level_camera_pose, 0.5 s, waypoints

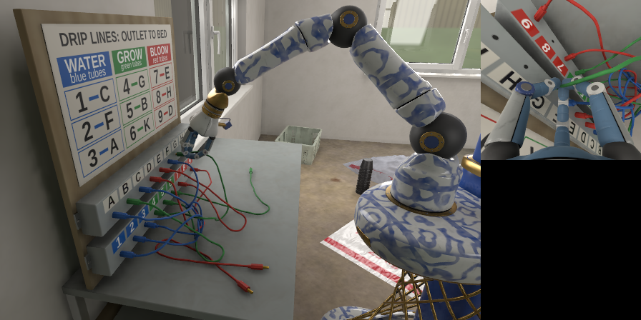R -154 358 863, -48 87 10, 16 20 -97, 2, tips 0 -9 145, 8 6 144, -3 7 144. Base. Camera 529, 0 40 92, 100 0 0
R461589466452587510516520403002t500500500i500500500m500500500 B500500500

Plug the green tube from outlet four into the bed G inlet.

R457590465451587510515520403020t500521486i475484480m522482480
